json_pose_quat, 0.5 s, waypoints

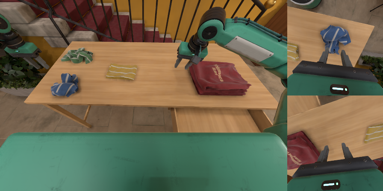R 526 -198 1042, 22 8 -97, 12 99 11, 45. L 543 564 1023, 0 0 -100, 1 100 0, 41. Base. Head 0 57. Camera 124 1 1382, 54 0 -84, 0 -100 0
{"right": {"position": [0.526, -0.198, 1.042], "rotation": [0.107, 0.064, 0.991, 0.048], "gripper": 0.045}, "left": {"position": [0.543, 0.564, 1.023], "rotation": [0.001, 0.006, 1.000, 0.000], "gripper": 0.041}, "base": [0.000, 0.000, 0.000], "head": [0.002, 1.001]}

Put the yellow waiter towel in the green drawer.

{"right": {"position": [0.584, -0.103, 1.005], "rotation": [0.107, 0.062, 0.991, 0.049], "gripper": 0.049}, "left": {"position": [0.543, 0.563, 1.023]}, "base": [0.000, 0.000, 0.001], "head": [0.002, 0.999]}
